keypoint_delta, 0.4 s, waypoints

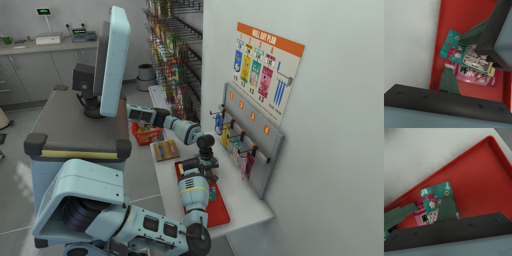R 68 854 602, 34 94 -5, -14 0 -99, 0. L 82 853 693, 7 89 -45, -99 1 -13, 0. Base. Camera 1674, 0 59 80, 100 0 0

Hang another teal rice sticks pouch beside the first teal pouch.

R501504496499500504498500495 L500504500499500501499500501 B500500500
